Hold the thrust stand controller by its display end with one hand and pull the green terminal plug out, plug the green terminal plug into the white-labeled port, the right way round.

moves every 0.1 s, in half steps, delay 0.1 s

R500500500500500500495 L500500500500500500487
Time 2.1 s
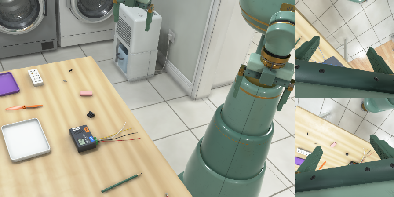C538 R500644541499600500593501464110e491520560 L591642441500600500594500465110e655596474

R497498488500496500500 L494498500499504502500
R491494469502492501494 L484496500497510505486
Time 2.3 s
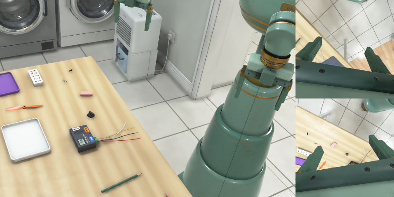C538 R500644541499600500594501465105e491521560 L591642441500600500594500465097e655596474

R484490442506484500500 L471494500494518510500
R479488419508478500495 L458492499492526515487
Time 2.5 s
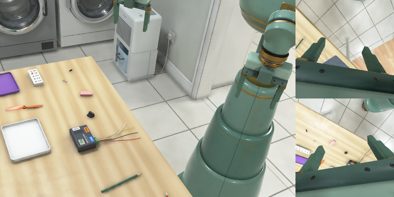C538 R499644536499600502595502468100e491521559 L589641442498600498592501460085e655596473

R476486405508474500500 L452492499492530517500
R475486403508474500494 L451492501492530517487
